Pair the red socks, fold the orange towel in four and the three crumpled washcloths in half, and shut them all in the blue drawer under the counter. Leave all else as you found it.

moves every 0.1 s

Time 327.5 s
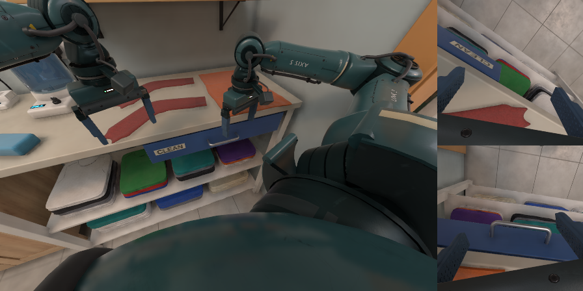C547 R516582343500600500426500433110e589539330 L444568321501600500426501433110e409522254 E458546

hold
E510491
E535470
E568442
E594419
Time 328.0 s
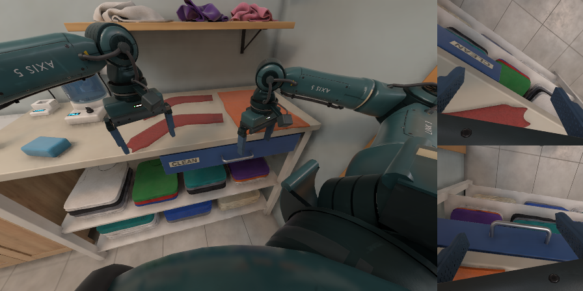C539 R534585338500600500416500446110e604542314 L459570328501600500416501446110e414525268 E467539

E602412
E589423
E558450
hold
hold
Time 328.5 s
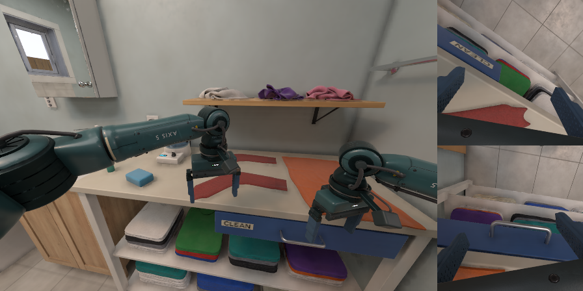C521 R571592318500600500402500480110e627549271 L497577335501600500402501479110e433532295 E488520

hold
hold
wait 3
R500497500 L500497500
R500492500e500492500 L500492500e500492500
R500486500e500485500 L500486500e500485500
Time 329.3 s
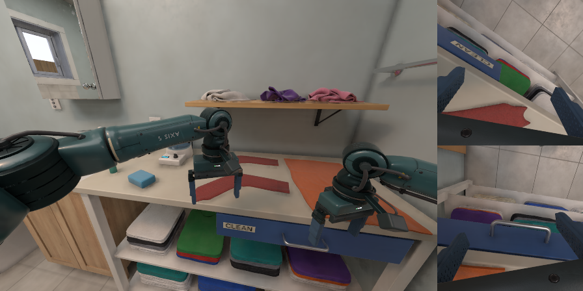C520 R572592318500600500402500480110e628549270 L498577335501600500402501480110e434531296 E488520

R500481500e500480500 L500481500e500481500
R500477500e500480500 L500478500e500479500
R500473500e500477501 L500472500e501476499
R500477500e500478500 L500476500e501478500
R500479500e500479500 L500479500e500479500
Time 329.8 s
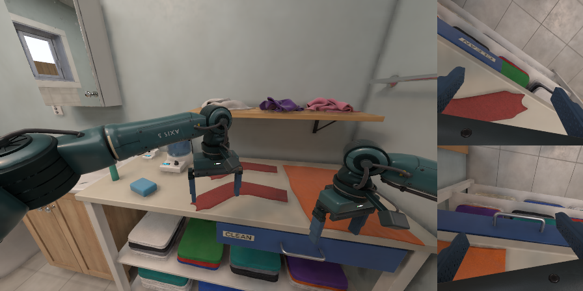C520 R572590318500600500402500480110e628549270 L498575336501600500402501480110e434531296 E488520

R500481500e500479500 L500481500e500479500
R500479500e500479500 L500479500e500479500
R500479500e500480500 L500480500e500480500
R500479500e500480500 L500479500e500479500
R500480500e500480500 L500480500e500479500
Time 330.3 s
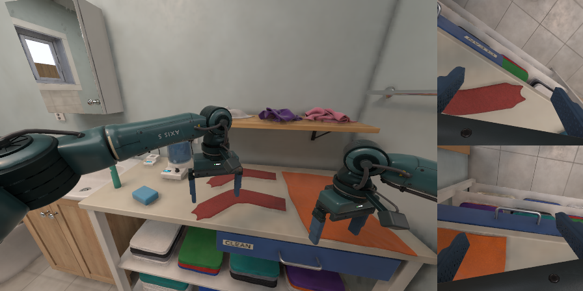C520 R572590318500600500402500480110e628549270 L498576335501600500402501480110e434531296 E488520

R500479500e500479500 L500479500e500479500
R500480500e500479500 L500480500e500480500
R500480500e500479500 L500479500e500480500
R500480500e500480500 L500479500e500480500
R500479500e500480500 L500480500e500480500
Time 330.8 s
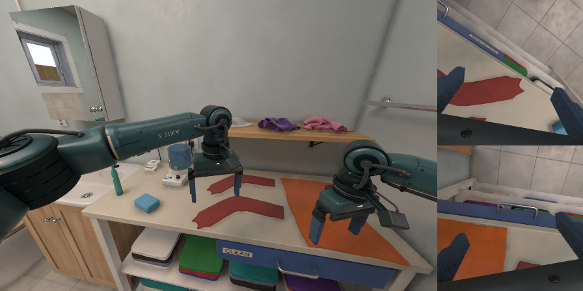C520 R572590318500600500402500480110e628549270 L498575335501600500402501480110e434531296 E488520

R500480500e500480500 L500481500e500480500
R500481500e500480500 L500481500e500480500
R500481500e500480500 L500481500e500480500
R500481500e500481500 L500481500e500481500
R500482500e500481500 L500481500e500481500
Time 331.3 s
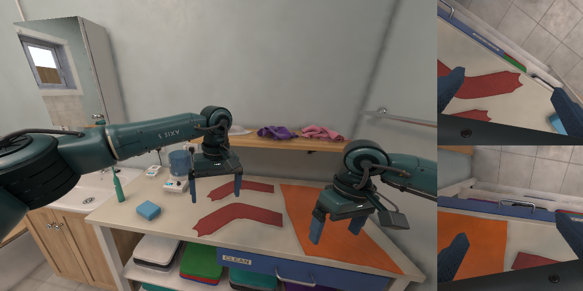C520 R572590318500600500402500480110e628549270 L498576335501600500402501480110e434531296 E488520

R500485500e500482499 L500484500e499483501
R500490500e500485499 L500490500e499486501
hold
R500498500
R500499500
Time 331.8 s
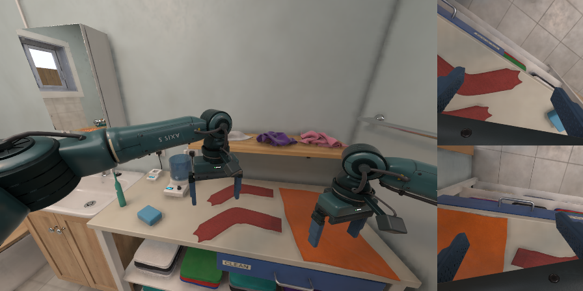C520 R572592318500600500402500480110e628549270 L498578335501600500402501480110e434532296 E488520

hold
hold
L500499500 E498500
E482505
E453515
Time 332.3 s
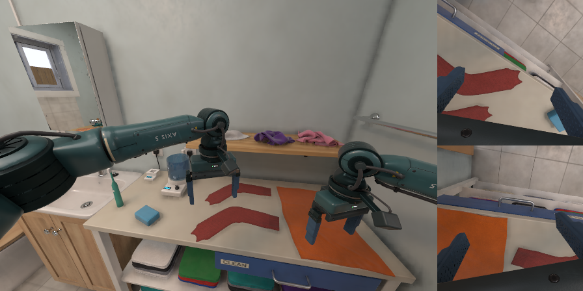C521 R569592320500600500403500477110e626549274 L494577335501600500403501477110e432531294 E487521

E418526
E389535
E373540
E375539
E395533
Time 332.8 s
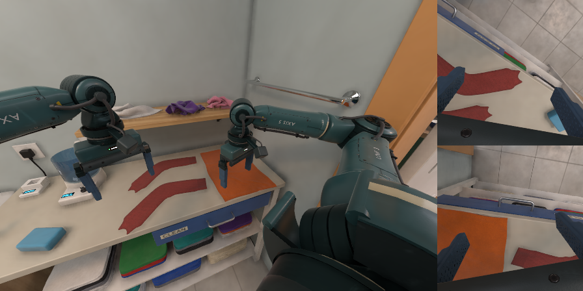C531 R507588343500600500431500428110e581545336 L437573315501600500431501427110e407527246 E453531

E429522
hold
hold
hold
hold
hold
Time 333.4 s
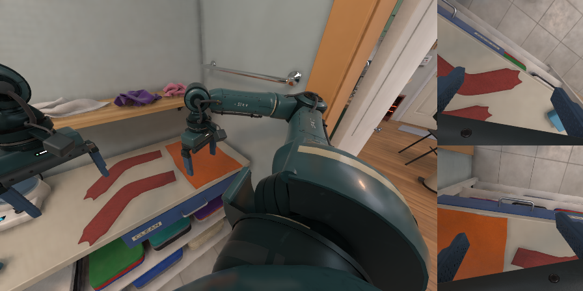C535 R486587343500600500446500416110e559544349 L422572302501600501446501416110e405526229 E443534

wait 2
B505501494
B516502481
B531504463
B545505448
B555506437
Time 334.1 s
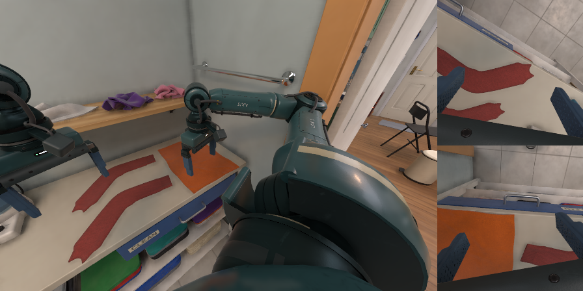C534 R486586343500600500446500416110e559544349 L422572302501600501446501416110e405526229 E443534

B559507431
B559506430
B555506434
B547505444
B535504458
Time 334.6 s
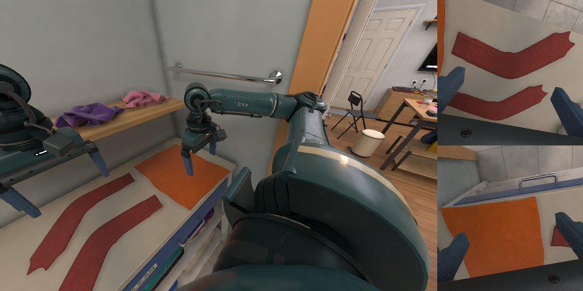C535 R486587342500600500446500416110e560544349 L422572302501600500446501416110e406526228 E443534

B521502475
hold
hold
hold
hold
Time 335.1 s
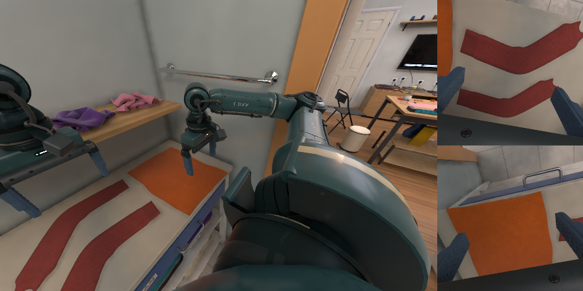C534 R486587343500600500446500416110e559544349 L422572302501600501446501416110e405526229 E443534

hold
hold
hold
hold
E512502
E538506
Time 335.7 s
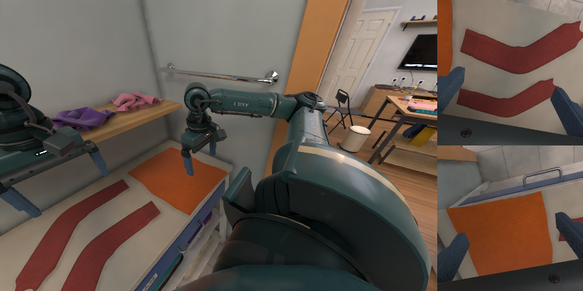C535 R487587343500600500445500417110e560544349 L422572303501600501445501416110e405526229 E443534

E572511
E605516
E629519
E641521
E638520
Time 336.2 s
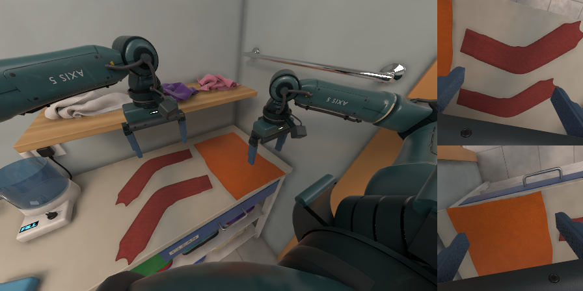C539 R545585334500600500411500455110e612542303 L469570331501600500411501454110e418524276 E473539

E621518
E591514
E554508
hold
hold
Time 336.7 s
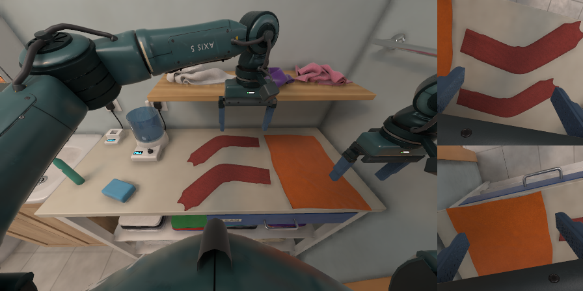C543 R587583303500600500400500499110e633541245 L518569334501600500400501499110e448523307 E499543

hold
hold
hold
hold
R496505508502500500460 L496506502501498500460
R492510517504501500460 L492513505503495501460
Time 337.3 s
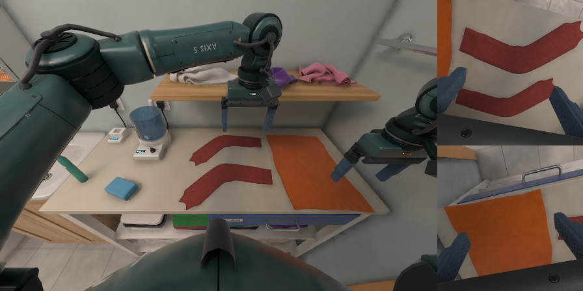C543 R587585304500600502400500501102e633540245 L518570335501600501400501498102e448523308 E500543

R487515526506501500460 L487520508504492502460
R484517532508501499460 L484524509504490502460
R482519535509501499460 L483526510505489502460
R482519536509501500460 L483527510506489502460
R482520536509501500465 L483527510505489502465
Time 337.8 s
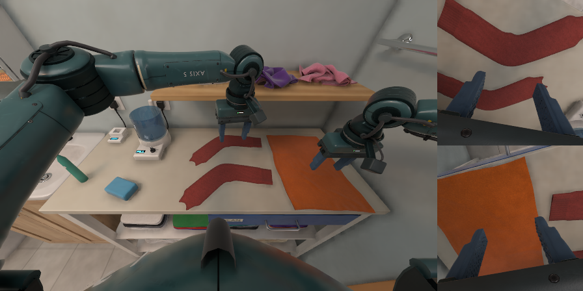C543 R579594321501599515400501503057e630535257 L510583339496599509402498479057e442527309 E500543

R482519536510502500500e488491529 L483526510505489502500
R482519535510502500500 L483526510505489503500
R482518535510501500500 L483526510506489503500
R482520535509501500500 L483527509506489502500
R482519536509501500500 L482527510505489502500
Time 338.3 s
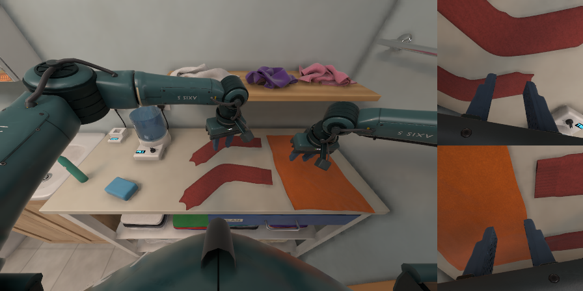C543 R570604339503595531400501506036e623533273 L501597344489598517408497460036e437532310 E500543

R482518536510501500500 L482526510505489502500
R482518536510501500500e480503528 L483526510505489502500
R482519535509501500500 L483526509505489502500
R482518535509501499500 L483526509506489502500
R482518535509502499500 L483526509506489502500
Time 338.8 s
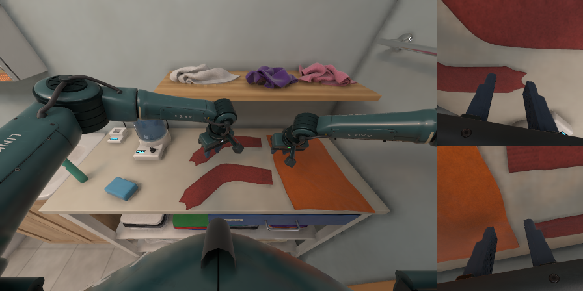C543 R561614358505589545400501508036e612536288 L492611349481595523419498442036e435537311 E500543

R482518535510502500500 L483525509505489502500
R484516531509501500500 L484523508504490502500
R487513526507500500500 L487519507504492502500
R490509520505501500500 L491514505503494502500
R493507514504501500500 L494510503502496501500
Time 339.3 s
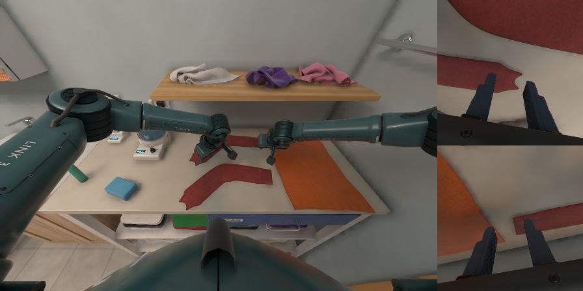C543 R554621372506583556401500511036e602542297 L485621353474593526428499430036e434543311 E500543

R496504508 L497506502
L498502501501499500500
hold
hold
R498501506 L499501503
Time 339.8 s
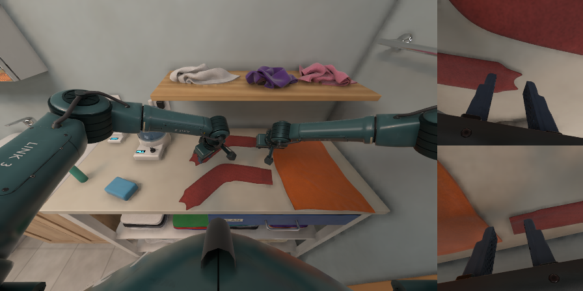C543 R553621373506582557401500511036e600543298 L484622353474593527429500429036e434544311 E500543

R496503513 L497503508500499500500
R494506519501500500500 L494506513
R494509523 L493508516499498500500
R494510526 L492510517
R495511526 L493511517500498500500
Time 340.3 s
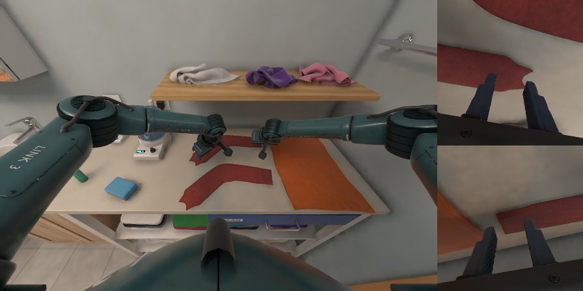C543 R550625384506582557401500511036e592547303 L481626361473593525431500428036e435547311 E500543

R496511526 L492512517
R498512524 L493512516500498500500
R499512522 L494512514
R499510518 L495511512
R500508513 L496508509
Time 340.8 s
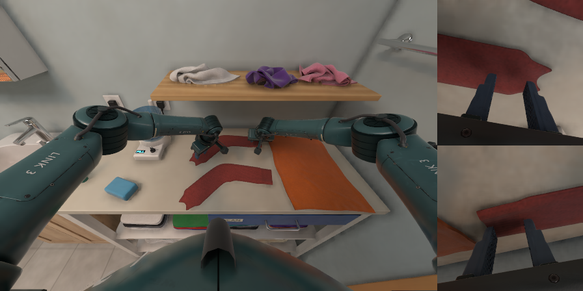C543 R549631396506582557401500511036e582554307 L478632368472593524433500426036e438552311 E500543

R500506509 L498506506
R500504505 L499503503
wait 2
L500500500
hold
R500501500 L500501500
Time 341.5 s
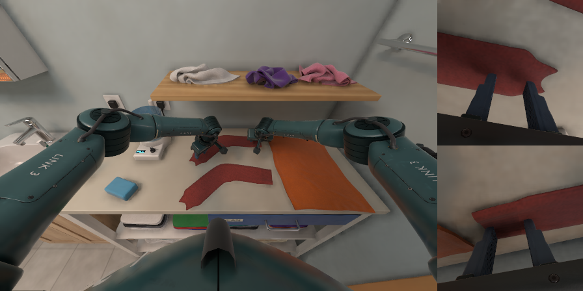C543 R550633398506582557401500511036e579556308 L477633369472593525433500426036e439553311 E500543

R500502500 L500503500
R500504500 L500504500
R500504500 L500504500
R500505499 L500504500
L500504501
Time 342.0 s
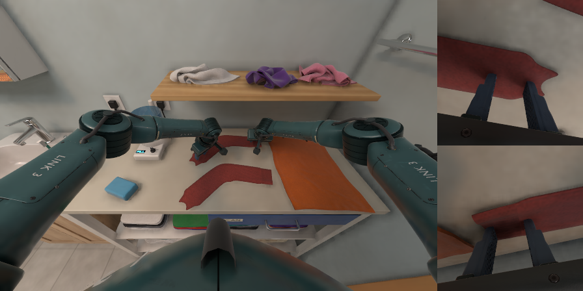C543 R550633398506581558401500511036e579556308 L477635369472593525433500426036e440554311 E500543

L500504501
L500504501
L500504500
hold
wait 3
R499505500499500500493 L501504501500500500493
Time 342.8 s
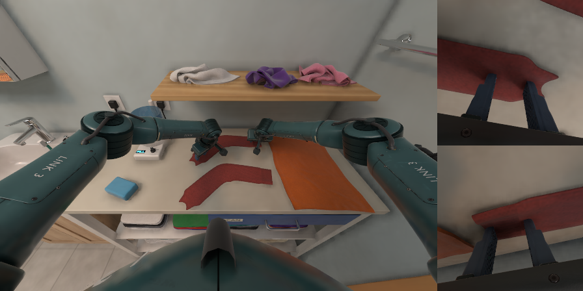C543 R550633398506581558401500511036e579557308 L477636370472593525433500426035e440555311 E500543

R498505500 L502504502
R497505500499500500493 L502503503499500500493
R496505500499500500493 L503504503
R495505500499500500493 L503504504499500500493
R495505500499500500493 L503504504
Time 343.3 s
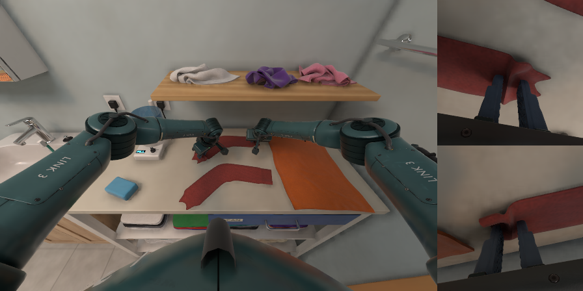C543 R548633398506581558401500511019e578557308 L479636371472593525433500426017e442556311 E500543

R495505500499500500493 L502504503500500500493
R495505500499500500494 L503504503
R496505499500500500496 L502504502500500500497
R497505499500500500497
L501504500499500500497
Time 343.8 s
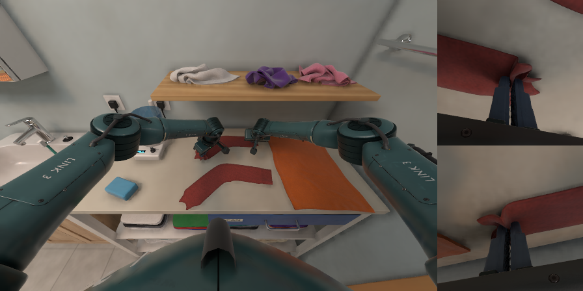C543 R546633398507581558401500511004e577557309 L480636372472593526433500426004e444556311 E500543

R499505500499500501497
hold
L500505500
R500505500499499500504
L500505500500500500504
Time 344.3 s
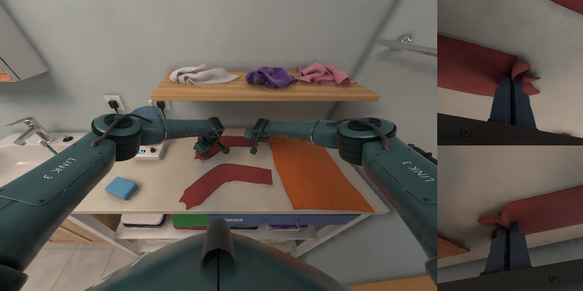C543 R546633398506581558401500510003e577557309 L480636373472593525433500426003e444556311 E500543

hold
hold
hold
hold
R500502494 L500501496
R500498488498500500500 L500497491499501500500
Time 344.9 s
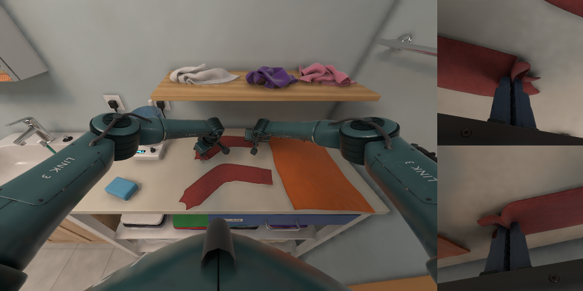C543 R546633397506581558401500510003e578556308 L480635371472593525433500426003e444556311 E500543

R500492483 L500491485
R500486479499501499500 L500485482
R501482478499501499500 L499482480
R501482478 L499482481
R501482480 L500482482499500500500
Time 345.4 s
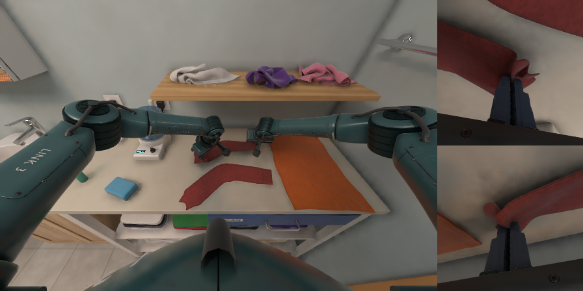C543 R546625386507582556401501511003e587549306 L480627362472593525433500426003e436549311 E500543

R500481480 L500481482
R500481481 L498480482
R500481480 L498481481
R501484478 L498483480
R501486477 L499486478
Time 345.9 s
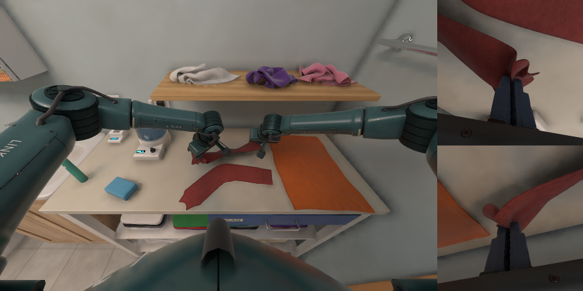C543 R546616375507582557401500511003e595542302 L479618352472593525433500426003e429541310 E500543

R500489475499502500500 L498489477
R500491474499503500500 L498491476500501500500
R500492474500504500500 L497493475500502500500
R500494474500504500500 L498494475
R499496476500504500500 L498495478500501500500
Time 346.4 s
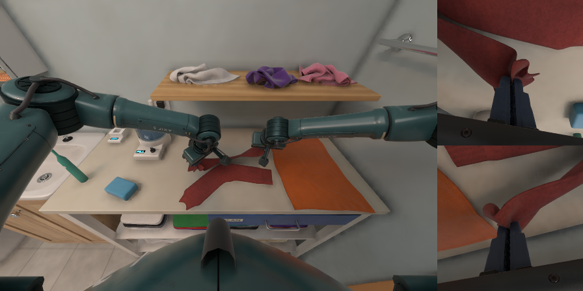C543 R546612361510582556401500517003e601538298 L478613339473593526431500428003e424537309 E500543

R499497480500503500500 L499497481
R500499485 L498499485499501500500
R500500489499501500500 L499500489
R500500494
R500500498500501500500e498496501
